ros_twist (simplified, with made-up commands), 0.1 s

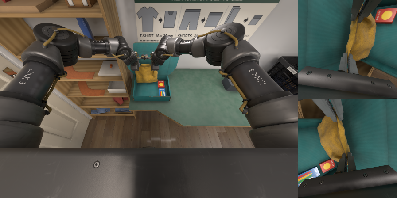R 749 -28 215, 64 14 -76, 77 0 64, 5. L 749 82 215, 64 -14 -76, -77 0 -64, 5. Base. Head 0 57. Camera 120 0 714, 54 0 -84, 0 -100 0

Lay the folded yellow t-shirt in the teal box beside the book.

right_twist: {linear: {x: -0.004, y: 0.004, z: -0.036}, angular: {x: 0.00, y: 0.00, z: 0.00}}
right_gripper: {position: 0.000}
left_twist: {linear: {x: -0.006, y: 0.000, z: -0.041}, angular: {x: 0.00, y: 0.00, z: 0.00}}
left_gripper: {position: 0.000}
cmd_vel: {linear: {x: 0.000, y: 0.000}, angular: {z: 0.00}}
head: {pan: 0.00, tilt: 0.00}
